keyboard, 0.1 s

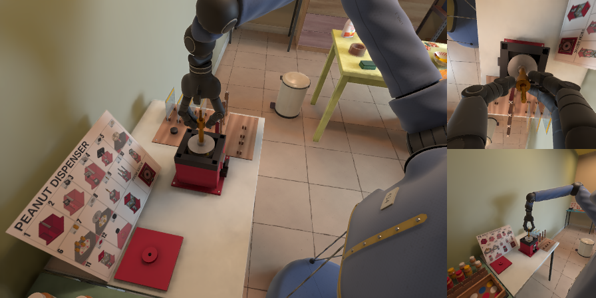R -42 532 597, 0 100 0, -99 0 14, 23, tips 0 -23 176, 15 22 178, -15 22 177. Base. Camera 788, 4 74 67, 100 -5 0

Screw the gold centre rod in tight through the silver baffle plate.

> q10
